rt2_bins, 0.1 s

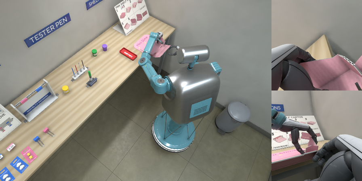R 573 -105 831, 50 72 -48, 86 -32 40, 43, tips 15 17 124, 20 75 125, 4 76 125. L 734 -65 846, 18 -20 -96, -64 72 -28, 45, tips 15 -17 124, 21 -77 125, 4 -78 125. Base. Camera -481 756 2143, 48 -24 -84, -37 -93 5

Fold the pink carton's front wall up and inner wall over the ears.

0 131 129 132 116 120 134 138 128 128 128 128 128 128 128 128 128 128 128 128 128 128 128 129 128 128 128 128 128 128 128 128 128 128 128 128
